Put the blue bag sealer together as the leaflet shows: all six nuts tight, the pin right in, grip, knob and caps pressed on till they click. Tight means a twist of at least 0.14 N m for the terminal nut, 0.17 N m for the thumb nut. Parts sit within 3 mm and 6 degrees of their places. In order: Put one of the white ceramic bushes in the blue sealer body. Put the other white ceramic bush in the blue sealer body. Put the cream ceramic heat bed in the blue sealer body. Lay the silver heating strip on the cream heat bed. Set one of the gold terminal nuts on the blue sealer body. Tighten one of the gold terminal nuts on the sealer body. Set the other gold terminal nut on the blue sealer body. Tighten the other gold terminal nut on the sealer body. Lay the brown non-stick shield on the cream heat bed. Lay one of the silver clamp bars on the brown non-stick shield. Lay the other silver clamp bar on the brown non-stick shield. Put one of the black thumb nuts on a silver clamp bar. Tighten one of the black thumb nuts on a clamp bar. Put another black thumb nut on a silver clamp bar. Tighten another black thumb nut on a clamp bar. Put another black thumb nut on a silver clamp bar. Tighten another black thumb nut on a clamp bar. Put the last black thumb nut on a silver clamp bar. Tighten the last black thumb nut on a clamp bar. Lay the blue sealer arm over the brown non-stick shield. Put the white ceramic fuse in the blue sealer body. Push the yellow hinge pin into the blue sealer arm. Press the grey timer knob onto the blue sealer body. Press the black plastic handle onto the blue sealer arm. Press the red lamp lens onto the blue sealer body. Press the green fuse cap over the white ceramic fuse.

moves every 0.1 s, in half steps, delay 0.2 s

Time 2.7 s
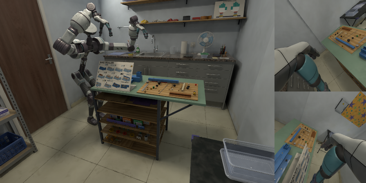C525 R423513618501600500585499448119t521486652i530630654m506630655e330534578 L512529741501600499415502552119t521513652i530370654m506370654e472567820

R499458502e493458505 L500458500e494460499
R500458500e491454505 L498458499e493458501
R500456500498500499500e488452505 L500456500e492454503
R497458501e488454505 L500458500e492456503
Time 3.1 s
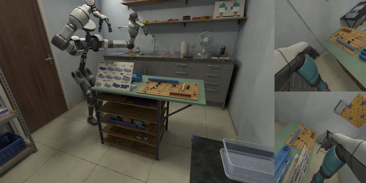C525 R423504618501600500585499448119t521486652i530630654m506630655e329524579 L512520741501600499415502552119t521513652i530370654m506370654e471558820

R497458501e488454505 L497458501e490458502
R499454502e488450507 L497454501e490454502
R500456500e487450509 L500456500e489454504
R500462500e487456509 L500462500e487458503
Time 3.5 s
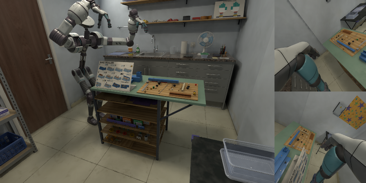C525 R423495618501600499585499448119t521486652i530630654m506630655e327514580 L512511742501600499415502552119t521513652i530370654m506370654e469548820

R500460500e484454510 L500460500e485456504
R500458500e481450511 L500458500e482452505
R500466500e479452512 L500466500e481456506
R501474498e479458512 L502474501e479464507
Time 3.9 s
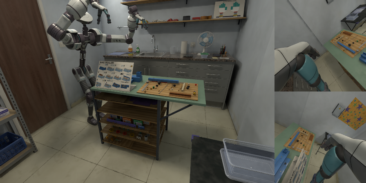C525 R423486618501600499585499448119t521486652i530630654m506630655e324503582 L512501741501600499415502552119t521513652i530370654m506370654e466538820

R504482497502500501500e481468511 L503484499e480472504
R506492496e488480507 L504492497500500500500e487484500
R506504496 L504506495501500503500
R504506495 L504508495
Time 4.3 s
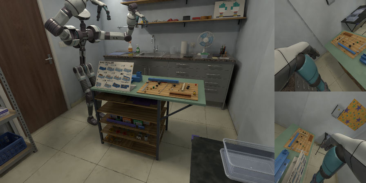C525 R423479618501600500585499448119t521486652i530630654m506630655e320494585 L512495742501600499415502552119t521513652i530370654m506370654e462529822

R501498498500500500500
L499490502
hold
R496494503
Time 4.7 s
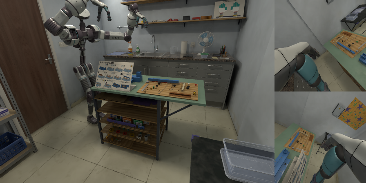C525 R424481617500600500585500448119t521486652i530630654m506630655e320494585 L513497741499600499415500552119t521513652i530370654m506370654e462530821

hold
B499502497
B499505494
B499508491
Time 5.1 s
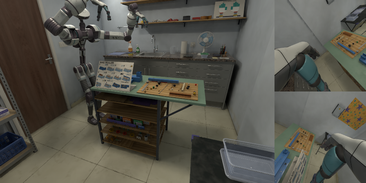C525 R423480617500600500585500448119t521486652i530630654m506630655e320494585 L512496741500600499415500552119t521513652i530370654m506370654e462530821

B498510489
B497512487
B497514484
B497517481
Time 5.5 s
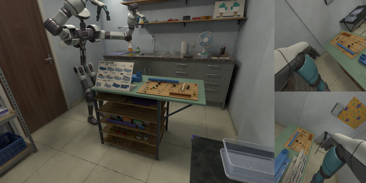C525 R422480617500600500584500446119t521486652i530630654m506630655e317494588 L513496739500600499416500554119t521513652i530370654m506370654e464529820

B497519478
B496521476
B496523473
B495525471
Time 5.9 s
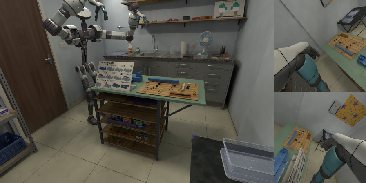C525 R417480618500600500581500441119t521486652i530630654m506630655e310494595 L515496734500600499419500559119t521513652i530370654m506370654e471529819

B495527469
B495529467
B495530465
B494532464
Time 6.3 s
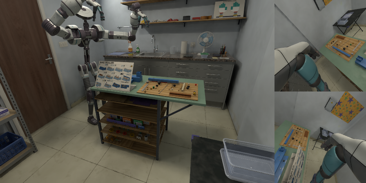C525 R409480620500600500576500435119t521486652i530630654m506630655e301494605 L517496728500600499424500565119t521513652i530370654m506370654e480529815

B494533462
B494535460
B494536458
B494538457
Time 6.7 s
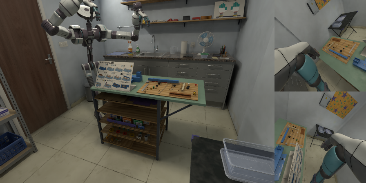C525 R400480623500600500568500427119t521486652i530630654m506630655e291494620 L519496718500600499432500573119t521513652i530370654m506370654e492529809

B494538456
B493539455
B493540454
B493541454
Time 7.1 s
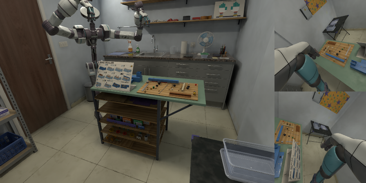C525 R390480628500600500558500419119t521486652i530630654m506630655e282494639 L520496707500600499442500581119t521513652i530370654m506370654e504529801

B493541453
B493541453
B493541453
B494541453
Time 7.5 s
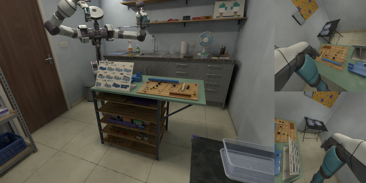C525 R378480636500600500545500411119t521486652i530630654m506630655e272494666 L519496694500600499455500589119t521513652i530370654m506370654e520529787

B494541452
B493541453
B493541454
B493540454
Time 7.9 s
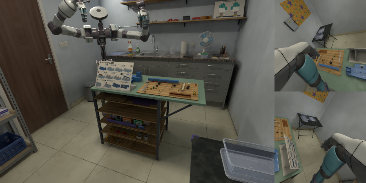C525 R370480643500600500534500406119t521486652i530630654m506630655e269494683 L517496683499600499466500594119t521513652i530370654m506370654e528529777

B493539455
B493538456
B494537457
B494536458
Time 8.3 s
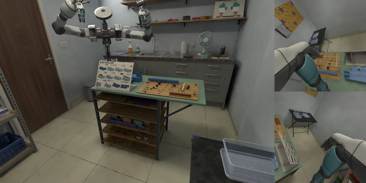C525 R362480652500600500521500402119t521486652i530630654m506630655e267494706 L513496672499600500480500598119t521513652i530370654m506370654e537529764

B494535460
B494534462
B494533463
B495531465
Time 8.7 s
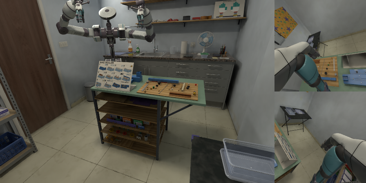C525 R355480662500600500507500400119t521486652i530630654m506630655e269494731 L508496661499600500493500600119t521513652i530370654m506370654e544529747

B495529467
B495527469
B495525471
B496523473
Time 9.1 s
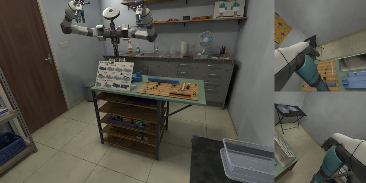C525 R352480670500600500498500400119t521486652i530630654m506630655e272494744 L504496655499600500503500600119t521513652i530370654m506370654e548529738

B496521476
B497519479
B497516481
B497514483
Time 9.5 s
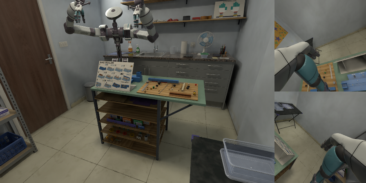C525 R349480676500600500489500401119t521486652i530630654m506630655e276494757 L499496649499600500511500599119t521513652i530370654m506370654e550529729

B497512486
B498510489
B499507492
B499505494
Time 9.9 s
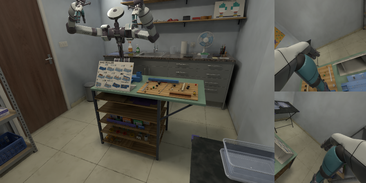C525 R348480680500600500484500401119t521486652i530630654m506630655e279494765 L496496645499600500516500599119t521513652i530370654m506370654e551529723

hold
B500501499
B500502499
B500504498
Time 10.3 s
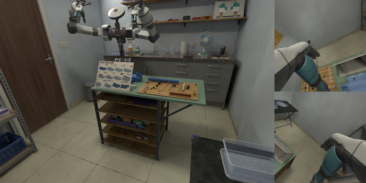C525 R347480682500600500483500402119t521486652i530630654m506630655e280494768 L495496644499600500518500598119t521513652i530370654m506370654e551529721

B499507497
B499509496
B499511495
B500513495
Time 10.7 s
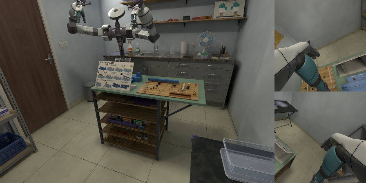C525 R347480682500600500482500402119t521486652i530630654m506630655e281494768 L495496644499600500518500598119t521513652i530370654m506370654e552529720

B499515494
B499517493
B499519492
B499521491
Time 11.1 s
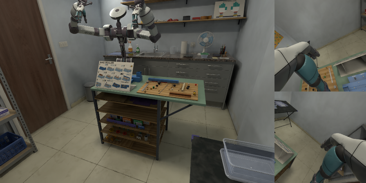C525 R351480683500600500481500402119t521486652i530630654m506630655e285494770 L498496642499600500520500598119t521513652i530370654m506370654e556529718

B499523490
B499525489
B499527489
B498528488
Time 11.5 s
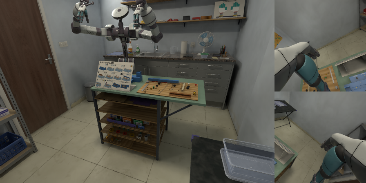C525 R356480684500600500478500402119t521486652i530630654m506630655e292494772 L502496639499600500522500598119t521513652i530370654m506370654e561529713

B498529488
B498531487
B499533486
B499534485
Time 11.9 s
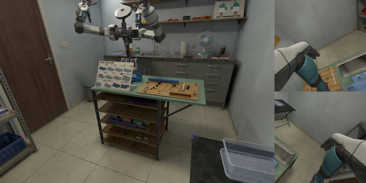C525 R363480685500600500474500403119t521486652i530630654m506630655e305494777 L507496635499600500526500597119t521513652i530370654m506370654e571529705

B498535485
B498536485
B498537484
B498538484
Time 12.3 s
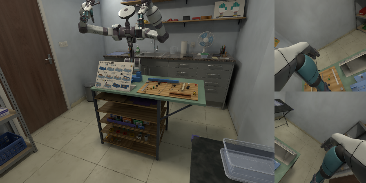C525 R370480686500600500470500404119t521486652i530630654m506630655e314494779 L512496630499600500530500595119t521513652i530370654m506370654e578529699

B498539484
B498540483
B498540483
B498541483
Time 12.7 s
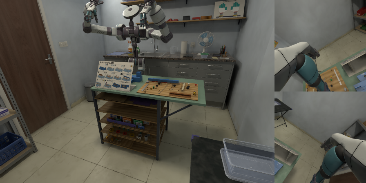C525 R380480687500600500466500406119t521486652i530630654m506630655e328494783 L519496624499600500534500594119t521513652i530370654m506370654e587529690

B499541483
B499541482
B498541482
B498541482
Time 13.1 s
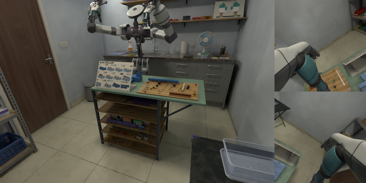C525 R390480687500600500461500408119t521486652i530630654m506630655e343494785 L525496617499600500539500592119t521513652i530370654m506370654e597529679

B498541482
B498541483
B498541483
B498541483
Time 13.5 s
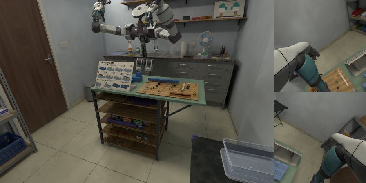C525 R399480687500600500456500410119t521486652i530630654m506630655e358494788 L531496610499600500544500590119t521513652i530370654m506370654e606529668

B498540483
B498539483
B498538484
B498537484
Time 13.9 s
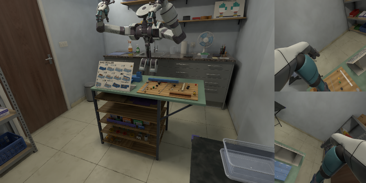C525 R409480686500600500452500412119t521486652i530630654m506630655e373494789 L537496602499600500548500588119t521513652i530370654m506370654e615529657

B498536485
B499535485
B499534486
B498533486
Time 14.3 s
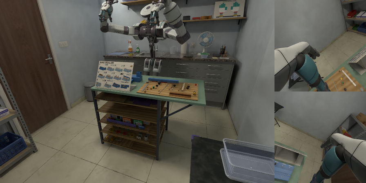C525 R418480685500600500448500415119t521486652i530630654m506630655e387494789 L542496596499600500553500585119t521513652i530370654m506370654e622529646

B498531487
B499530487
B499528488
B498526489
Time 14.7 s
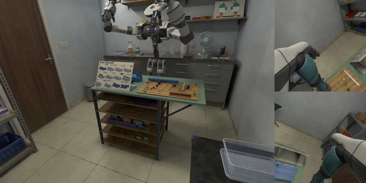C525 R426480683500600500444500417119t521486652i530630654m506630655e399494789 L546496589499600500556500583119t521513652i530370654m506370654e628529636

B498524490
B499523490
B499521491
B499519492
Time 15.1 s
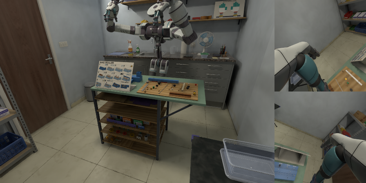C525 R432480682500600500441500419119t521486652i530630654m506630655e409494789 L549496584499600500559500581119t521513652i530370654m506370654e633529628

B499517493
B499516493
B499514494
B500511495
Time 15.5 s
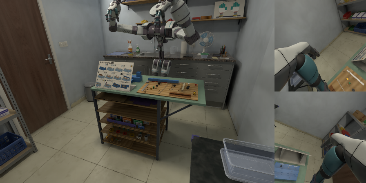C525 R437480681500600500439500420119t521486652i530630654m506630655e416494788 L551496580499600500561500579119t521513652i530370654m506370654e636529622

B500508496
B500506497
B500505498
hold
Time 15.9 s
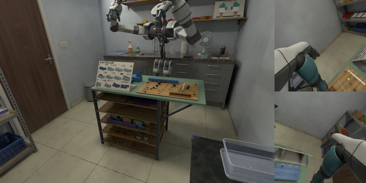C525 R440480680500600500438500421119t521486652i530630654m506630655e420494788 L552496577499600500562500578119t521513652i530370654m506370654e638529618

hold
hold
hold
hold
